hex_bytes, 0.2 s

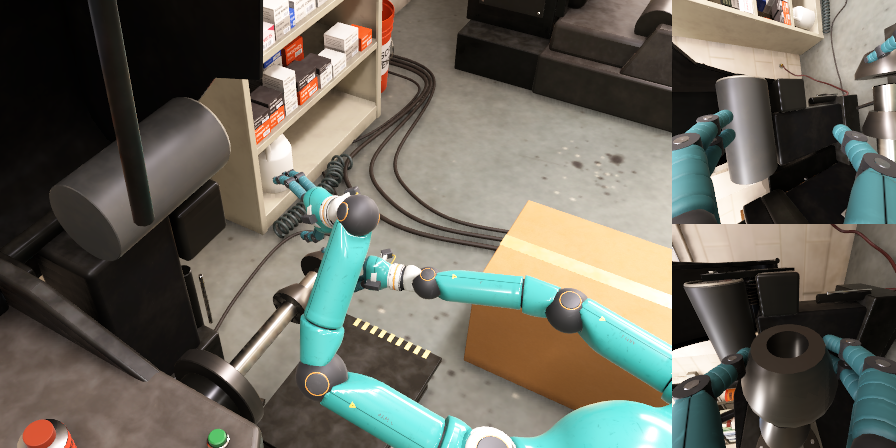R -51 1232 1170, -94 8 33, 7 100 -4, 75, tips 0 -42 145, 12 49 146, -12 50 146. L -111 977 1090, -53 51 68, 32 86 -40, 110, tips 0 64 146, 12 -63 147, -12 -63 147. Camera 1925, -2 69 73, 100 3 0

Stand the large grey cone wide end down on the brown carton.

83D7FA7F280E7F17FC8628007F280D8007F07FE8007F27FE7FE80080080080080020C800800800800800800800800800
